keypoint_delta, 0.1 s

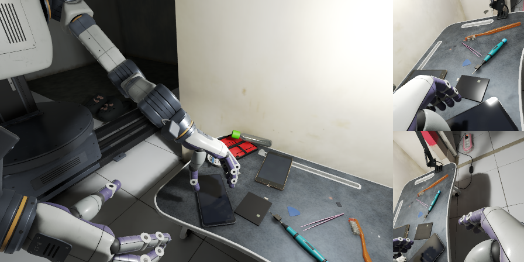R -93 293 231, 44 46 77, 70 35 -62, 96, tips 15 -12 123, 21 106 124, 4 106 125, -13 107 122, -28 104 102. L 40 392 390, 7 97 -24, -99 4 -13, 68, tips 15 -6 124, 21 -88 126, 4 -88 125, -12 -89 122, -27 -88 109. Camera 692, 0 53 85, 100 0 0

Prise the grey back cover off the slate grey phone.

R500500500 L500524500505500501496500499t500500500i500500499m500500500r500500500l499498499
